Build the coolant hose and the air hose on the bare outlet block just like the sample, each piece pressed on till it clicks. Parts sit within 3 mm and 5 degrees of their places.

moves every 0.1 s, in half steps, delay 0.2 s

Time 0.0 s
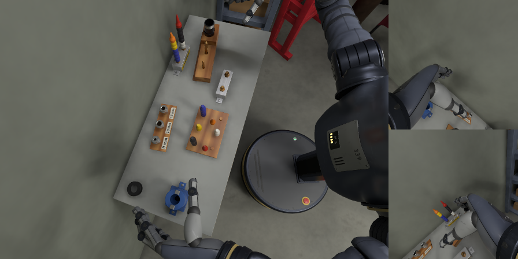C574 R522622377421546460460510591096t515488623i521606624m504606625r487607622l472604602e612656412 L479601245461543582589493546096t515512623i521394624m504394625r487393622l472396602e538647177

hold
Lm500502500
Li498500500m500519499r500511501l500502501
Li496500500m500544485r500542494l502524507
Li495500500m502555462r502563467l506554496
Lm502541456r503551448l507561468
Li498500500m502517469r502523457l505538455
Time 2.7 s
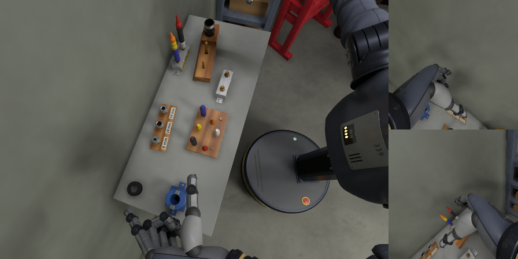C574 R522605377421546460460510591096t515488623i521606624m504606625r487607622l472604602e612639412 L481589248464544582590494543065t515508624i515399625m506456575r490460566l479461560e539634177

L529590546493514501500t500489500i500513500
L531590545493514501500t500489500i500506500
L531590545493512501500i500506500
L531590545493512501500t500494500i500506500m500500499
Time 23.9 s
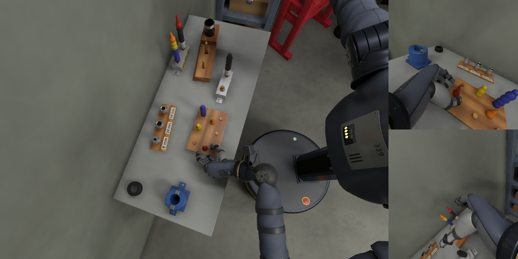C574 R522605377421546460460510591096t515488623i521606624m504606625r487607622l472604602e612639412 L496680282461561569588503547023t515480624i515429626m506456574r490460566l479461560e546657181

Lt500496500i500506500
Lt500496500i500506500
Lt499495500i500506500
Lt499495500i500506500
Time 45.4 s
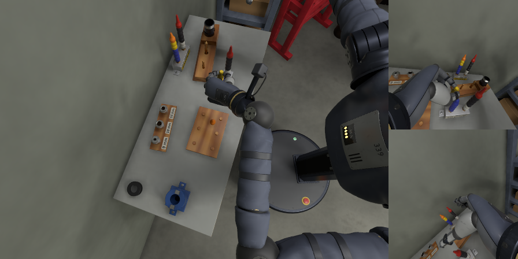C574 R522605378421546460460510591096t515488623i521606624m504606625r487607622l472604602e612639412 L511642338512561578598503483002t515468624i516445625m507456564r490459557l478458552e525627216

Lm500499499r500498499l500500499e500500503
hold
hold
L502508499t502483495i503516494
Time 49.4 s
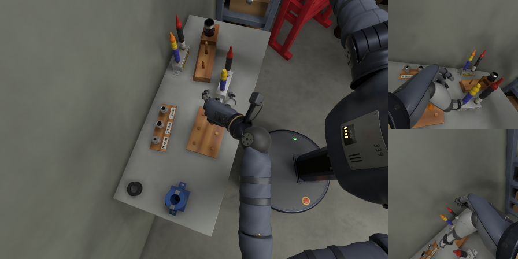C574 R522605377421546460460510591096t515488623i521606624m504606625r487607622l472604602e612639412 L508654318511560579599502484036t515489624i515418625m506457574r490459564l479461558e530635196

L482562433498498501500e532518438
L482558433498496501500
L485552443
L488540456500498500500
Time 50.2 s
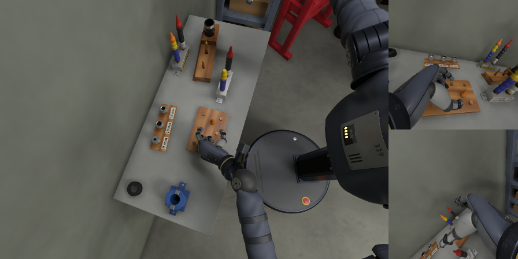C574 R522605377421546460460510591096t515488623i521606624m504606625r487607622l472604602e612639412 L502674297508561579599503488036t516489624i515418625m506457574r490459566l478461560e541644178

L501508514t500496500i500504500
L503518529t500495500i500505500
L502522534i500505500
L502520534t500496500i500505500
L504518530t500496500i500505500e491514530
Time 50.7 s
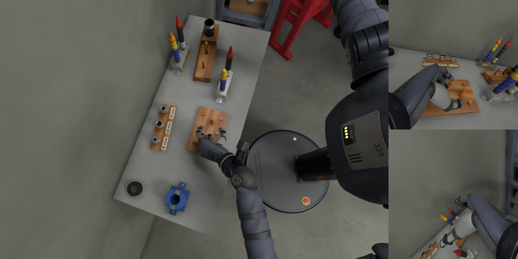C574 R522605377421546460460510591096t515488623i521606624m504606625r487607622l472604602e612639412 L502676301508561579599503488031t516485624i515422625m506457574r490459566l478461560e540647182

L502516524i500505500
L501512517t500496500i500504500
L502508512t499496500i499504500
Lt499496500i499504500
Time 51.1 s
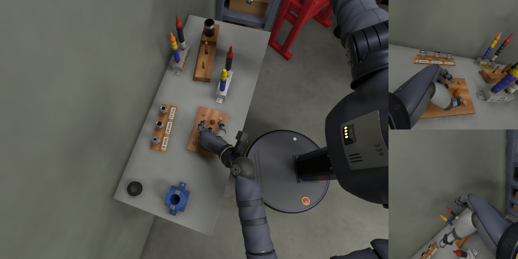C574 R522605377421546460460510591096t515488623i521606624m504606625r487607622l472604602e612639412 L502680307508561579599503488025t516482624i515427625m506457574r490459566l478461560e539650187

Lt500496500i500505500
Lt500496500i500505500
Lt500496500i500505500
Lt500496500i500505500
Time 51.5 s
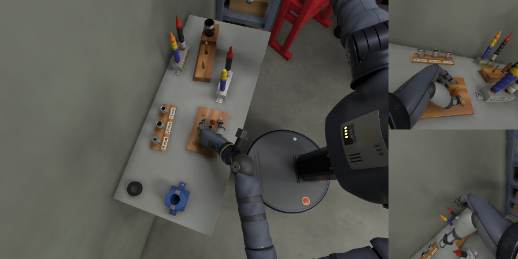C574 R522605377421546460460510591096t515488623i521606624m504606625r487607622l472604602e612639412 L502681308508561579599503488017t515477624i515432625m506457574r490459566l478461560e539651188

Lt500496500i501505500
Lt500496500i501505500
Lt500496500i501505500
Lt500496500i500505500
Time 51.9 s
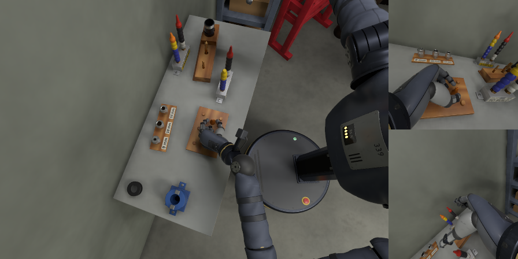C574 R522605377421546460460510591096t515488623i521606624m504606625r487607622l472604602e612639412 L502681308508561579599503488009t515472624i516438626m506457574r490459566l478461560e539651188

Lt500496500i500505500
Lt499496500i500505500
L500498500t500495500i501506500
L500484500t500497499i501504499
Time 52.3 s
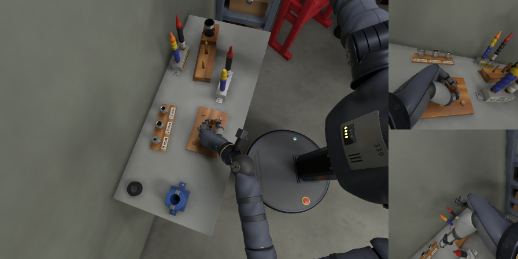C574 R522605377421546460460510591096t515488623i521606624m504606625r487607622l472604602e612639412 L502681308508561579599503488002t515467624i516444626m506457574r490459566l478461560e539651188

L500464500t501492497i502509496m500500498r500500498l501500498
L500440500t501487495i502513494m500500497r500500497
L501420502t502485495i502513494m500500497l501499497e479446499
L503408507i502513495m500500497r500500497e474434503
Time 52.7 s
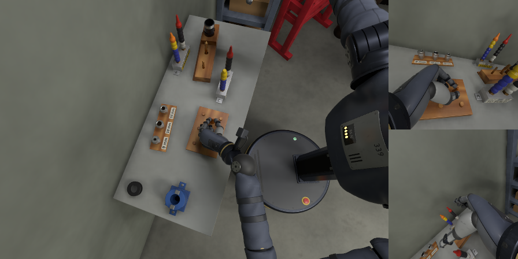C574 R522605377421546460460510591096t515488623i521606624m504606625r487607622l472604602e612639412 L502675308508561579599503488000t515466624i517446625m506457573r490459565l479461559e537647188

L507406518500504500500m500500497r500500497l501500497
L513416541499508498500m500500497r500500497l500500498
L519426565500512500500m500500497r500500497l500500498
L522436578500514500500m500500497r500500497l500500498e470452568
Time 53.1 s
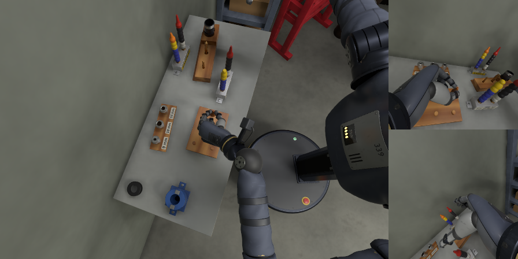C574 R522605377421546460460510591096t515488623i521606624m504606625r487607622l472604602e612639411 L503656311509561579599503486000t515466624i517446625m506456569r490459562l479461555e531633192

L523442582500514500500e474450573
L523442579500514500500m500500497r500499497l500499498
L523446574500514500500
L519470559500512500500
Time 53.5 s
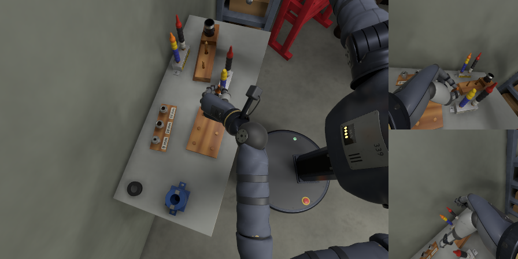C574 R522605378421546460460510591096t515488623i521606624m504606625r487607622l472604602e612639412 L509642328518561577597502476000t515466624i517446625m506456566r490460559l479460553e525623207

L513496541501508502500t503486496m500499498r499499499l500499499
L505504519
L501502504
hold
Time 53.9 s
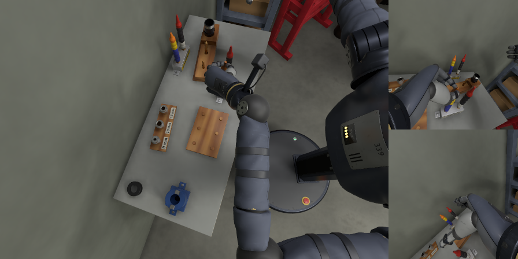C574 R522605378421546460460510591096t515488623i521606624m504606625r487607622l472604602e612639411 L513637340523561575595503468000t515465624i517446625m506456563r490458557l478459551e524621216

hold
L500506497t502485495i502515494r500499499
L502514496t503484494i503516493
L502516496e501504494
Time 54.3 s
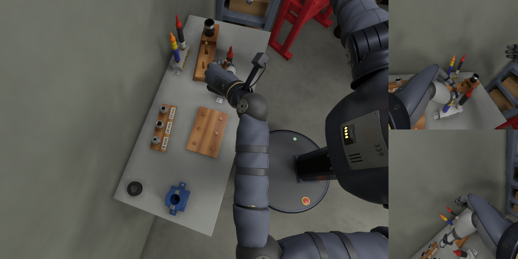C574 R522605377421546460460510591096t515488623i521606624m504606625r487607622l472604602e612639411 L512637340523561576595503469000t515465624i517446625m506455563r490458556l478459551e524621216

L500516497t502489497i502511496
L500514500t502494498i499507497
L500516500
L500518500t502493498m500500501
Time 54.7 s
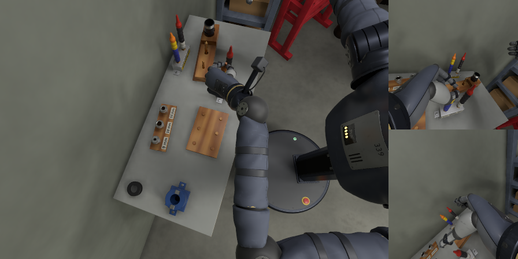C574 R522605377421546460460510591096t515488623i521606624m504606625r487607622l472604602e612639411 L513640340523561576595503469000t516465624i518446626m506455563r490457556l478459551e524623215

L500518500i501507498r500500501
L500520500
L502526499499500498500t501492498
L502530499t499491497i501511496
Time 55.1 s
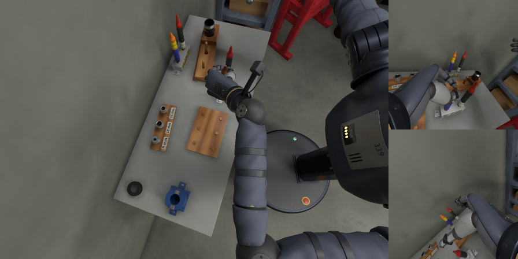C574 R522605377421546460460510591096t515488623i521606624m504606625r487607622l472604602e612639411 L513643340523561576595504469000t518466624i517445626m506455563r490457556l478459551e525626215

L501530502t498489497i502513495m500500499r500500499
L503528503t497488496i502515494
Lt496485495i502517493
L504512505t496484494i502518492
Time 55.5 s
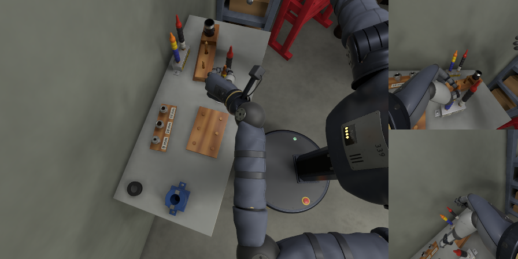C574 R522605377421546460460510591096t515488623i521606624m504606625r487607622l472604602e612639411 L512646339523560577595504469001t521466624i517445626m506455563r490457556l478459551e525628214

L502498506
L502488506e497478505
L504480505t499484494i503517493
L504480502
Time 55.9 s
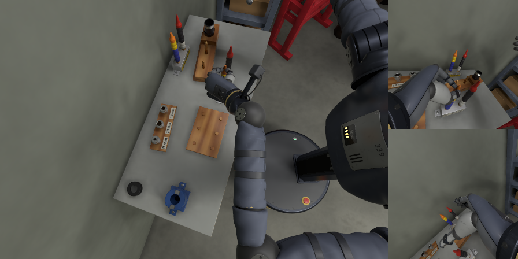C574 R522606377421546460460510591096t515488623i521606624m504606625r487607622l472604602e612639411 L512645339523561576595503469000t518465624i516446625m506455563r490457556l478459551e525626215

Lt504489497i502511496
Lt501499500i500502499m500500501r500500501l500500501
Lt501500500m500500503r500501502l501501502
Lt501507502i499489501m500501511r500502509l501502508
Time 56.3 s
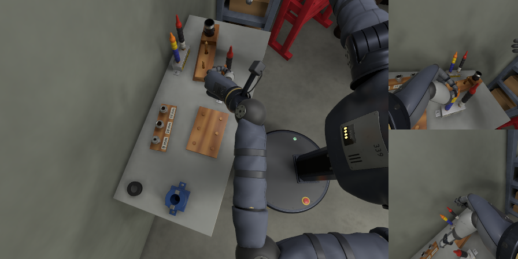C574 R522605377421546460460510591096t515488623i521606624m504606625r487607622l472604602e612639412 L512642339523561576595503469000t515460622i517450624m506455563r490457556l478459551e525624215

L505502503t501515502i498481501
Lt501525502i498471501
L500504503t500525500i499475500r500500502
Lt500515500i500486500m500500501r500500501l500500501
